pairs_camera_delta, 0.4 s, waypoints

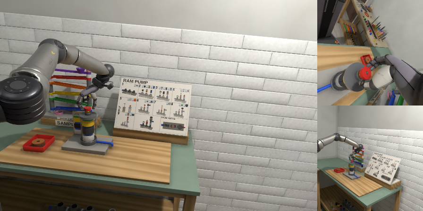R -347 9 1012, -9 93 35, -90 7 -42, 38, tips 14 14 104, 20 64 105, 5 64 105, -8 34 51. Base. Camera 611, 9 -94 -34

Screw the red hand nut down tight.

position x=+0 y=+0 z=+1 rotation rx=+4.1 ry=-44.0 rz=-16.1 grip=-18 thumb thumb_x=-1 thumb_y=+11 thumb_z=+0 index index_x=+0 index_y=-10 index_z=+0 middle middle_x=+0 middle_y=-10 middle_z=+0 ring ring_x=+0 ring_y=+0 ring_z=+4 | base forward=+0 left=+0 turn_left=+0.0
